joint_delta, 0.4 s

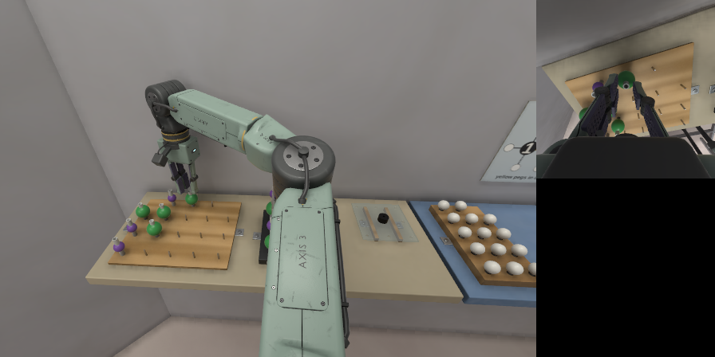R joints 8 107 -90 69 -74 97 -104, 772 282 81, 0 0 -100, -25 -97 0, 24. Torso joints 604. Camera 243 8 500, 81 8 -58, 9 -100 0

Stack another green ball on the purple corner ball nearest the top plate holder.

R504495497508496493503500
